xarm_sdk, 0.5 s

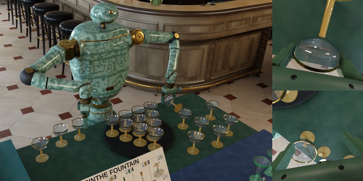R 357 -265 165, 0 0 -100, 87 -50 0, 110. L 254 420 39, -2 0 -100, 4 -100 0, 94. Base. Camera 1699 -846 1136, -73 50 -47, 55 84 3
right.set_servo_cartesian([357.5, -264.7, 164.9, 179.9, 0.1, 60.3])
right.set_gripper_position(850)
left.set_servo_cartesian([253.6, 419.7, 38.8, -179.7, 1.3, 2.2])
left.set_gripper_position(724)
base.move(0.0, 0.0, 0.0)

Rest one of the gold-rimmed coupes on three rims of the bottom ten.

right.set_servo_cartesian([357.9, -264.9, 164.8, 179.9, 0.1, 60.3])
left.set_servo_cartesian([253.0, 419.8, 38.7, -179.7, 1.4, 2.2])
left.set_gripper_position(679)
